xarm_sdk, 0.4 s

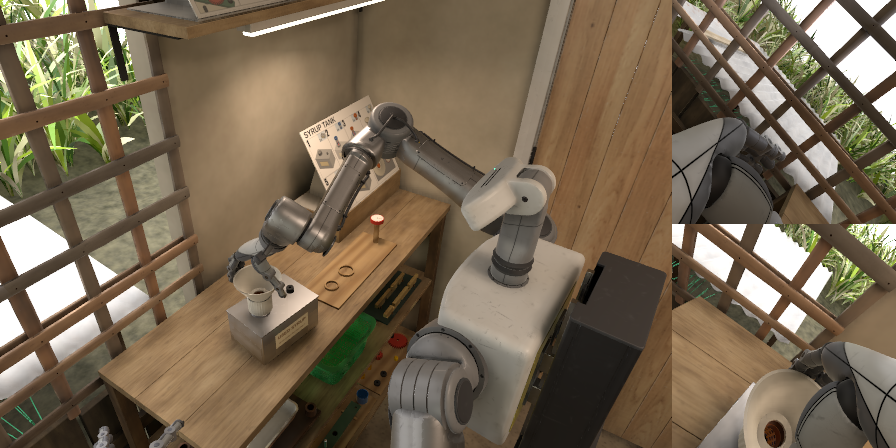R 554 141 991, -9 -1 -100, 99 7 -9, 104, tips 8 -19 128, 25 122 129, 7 122 130, -11 123 126. L 448 516 987, 66 -72 -21, -70 -69 16, 104, tips 9 10 133, 25 -112 135, 7 -113 135, -11 -113 131. Base. Camera -96 691 1728, 51 -66 -56, -79 -61 1
right.set_servo_cartesian([554.3, 140.9, 991.4, -175.1, 0.3, 94.0])
right.set_gripper_position(850)
right.move_thumb(7.7, -19.5, 127.8)
right.move_index(25.0, 122.1, 129.0)
right.move_middle(6.5, 121.8, 129.6)
right.move_ring(-10.8, 122.9, 125.9)
left.set_servo_cartesian([447.5, 516.1, 986.6, 142.4, -74.5, -8.7])
left.set_gripper_position(850)
left.move_thumb(8.8, 9.9, 133.1)
left.move_index(24.9, -112.5, 134.8)
left.move_middle(6.5, -112.5, 135.3)
left.move_ring(-11.4, -113.2, 131.3)
base.move(0.0, 0.0, 0.0)

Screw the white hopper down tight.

right.set_servo_cartesian([549.3, 133.8, 989.5, -171.2, -0.3, 146.1])
right.move_thumb(7.7, -19.2, 127.9)
right.move_index(25.1, 122.3, 129.0)
right.move_middle(6.7, 122.0, 129.8)
right.move_ring(-10.8, 123.1, 125.8)
left.set_servo_cartesian([447.7, 516.5, 986.3, 142.6, -74.5, -8.9])
base.move(0.1, 0.1, 0.0)
